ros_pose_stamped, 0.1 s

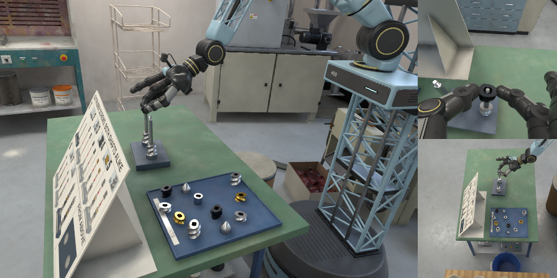R 905 -2 178, 78 18 -60, 22 -98 -1, 24, tips 0 -24 175, 30 99 175, 0 23 177, -30 95 177. Camera 948 927 532, -24 -86 -46, -97 24 6
pose: {position: {x: 0.9046, y: -0.0017, z: 0.1781}, orientation: {x: -0.888, y: -0.097, z: -0.447, w: 0.053}}
gripper: {position: 0.0241}
thumb: {thumb_x: 0.0000, thumb_y: -0.0241, thumb_z: 0.1750}
index: {index_x: 0.0303, index_y: 0.0993, index_z: 0.1749}
middle: {middle_x: 0.0000, middle_y: 0.0233, middle_z: 0.1770}
ring: {ring_x: -0.0303, ring_y: 0.0947, ring_z: 0.1765}

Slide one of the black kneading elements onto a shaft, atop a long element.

pose: {position: {x: 0.9049, y: -0.0015, z: 0.1477}, orientation: {x: -0.888, y: -0.096, z: -0.447, w: 0.053}}
gripper: {position: 0.0093}
thumb: {thumb_x: 0.0000, thumb_y: -0.0111, thumb_z: 0.1701}
index: {index_x: 0.0303, index_y: 0.0991, index_z: 0.1750}
middle: {middle_x: 0.0000, middle_y: 0.0022, middle_z: 0.1690}
ring: {ring_x: -0.0303, ring_y: 0.0944, ring_z: 0.1766}
